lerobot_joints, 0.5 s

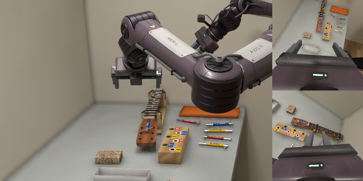R joints -12 74 21 131 -59 -25 -108, 503 -305 318, 74 13 -66, 49 -78 39, 30. L joints 62 67 -49 111 -64 14 -115, 516 158 344, 30 -67 -68, -93 -36 -5, 110. Torso joints 808. Camera -9 1330 711, 40 -87 -29, -92 -39 -7
{"right_j1.pos": -12.1, "right_j2.pos": 74.1, "right_j3.pos": 20.7, "right_j4.pos": 131.4, "right_j5.pos": -59.2, "right_j6.pos": -24.8, "right_j7.pos": -107.5, "right_grip.pos": 27, "left_j1.pos": 62.1, "left_j2.pos": 66.6, "left_j3.pos": -49.0, "left_j4.pos": 111.2, "left_j5.pos": -64.4, "left_j6.pos": 14.4, "left_j7.pos": -114.6, "left_grip.pos": 100, "t1.pos": 807.8}

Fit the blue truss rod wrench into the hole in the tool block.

{"right_j1.pos": 20.9, "right_j2.pos": 72.5, "right_j3.pos": -12.4, "right_j4.pos": 126.6, "right_j5.pos": -66.4, "right_j6.pos": -28.9, "right_j7.pos": -108.4, "right_grip.pos": 27, "left_j1.pos": 62.0, "left_j2.pos": 66.4, "left_j3.pos": -49.1, "left_j4.pos": 110.9, "left_j5.pos": -64.4, "left_j6.pos": 14.3, "left_j7.pos": -114.7, "left_grip.pos": 100, "t1.pos": 808.6}
